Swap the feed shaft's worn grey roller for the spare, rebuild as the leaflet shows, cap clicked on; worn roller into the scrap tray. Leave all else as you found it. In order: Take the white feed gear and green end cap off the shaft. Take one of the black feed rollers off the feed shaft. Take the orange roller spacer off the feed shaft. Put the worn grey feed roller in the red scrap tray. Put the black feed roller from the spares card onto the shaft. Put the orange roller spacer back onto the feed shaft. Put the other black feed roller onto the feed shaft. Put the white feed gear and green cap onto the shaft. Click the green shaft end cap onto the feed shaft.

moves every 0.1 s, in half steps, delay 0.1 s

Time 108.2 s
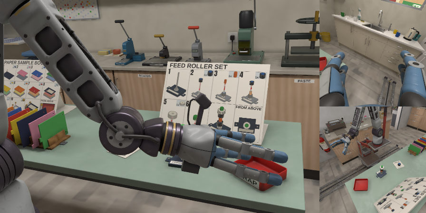C521 R539574371596528497504474404126t518426647i518574647m482574647r482426647e421484391

hold
R498500506499500502500t500504500i500496500m500496500r500504500
R494498515500498504500t500507500i500493500m500493500r500507500
R490496532499496508500t500510500i500490500m500490500r500510500
R484494554499494513500t500510500i500490500m500490500r500510500
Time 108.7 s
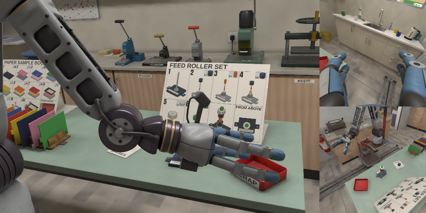C521 R539574373595530498506474404121t518431647i518568647m482568647r482432647e420484391

R478492575499492519500t500509500i500489500m500489500r500511500
R471490592499490525500t500507500i500489500m500489500r500511500
R470488600498488527500t500505500i500489500m500489500r500511500
R469488604500488528500t500505500i500489500m500489500r500511500
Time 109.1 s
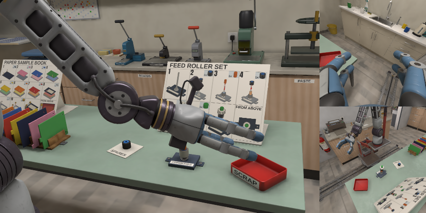C521 R533573389590543502515474404097t518443647i518555647m482555647r482445647e410481396

R469490604500488528500t500506500i500489500m500489500r500511500
R469490604499488530500t500507500i500489500m500489500r500511500
R474492589499490525500t500508500i500489500m500489500r500511500
R481494566498494516500t500509500i500489500m500489500r500511500
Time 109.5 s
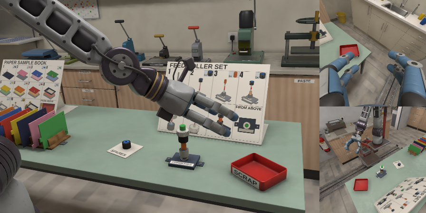C521 R527571410580559509527478406077t518450647i518543647m482543647r482457647e399480399

R487498551499494513500t500509500i500490500m500490500r500510500
R486498546502494511500t500509500i500495500m500495500r500505500
R486498546502494511500t500509500i500496500m500496500r500504500
R483496560501492515500t500510500
